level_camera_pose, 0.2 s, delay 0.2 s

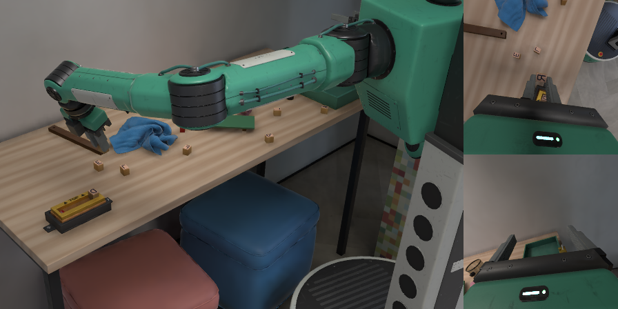R 407 653 1948, -69 7 72, 72 14 68, 110. L -291 763 1254, 23 93 30, 80 0 -59, 21. Base. Camera 1648, 2 53 85, 100 -4 0
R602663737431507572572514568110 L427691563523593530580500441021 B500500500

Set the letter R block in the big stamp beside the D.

L420699543526593527572499431000
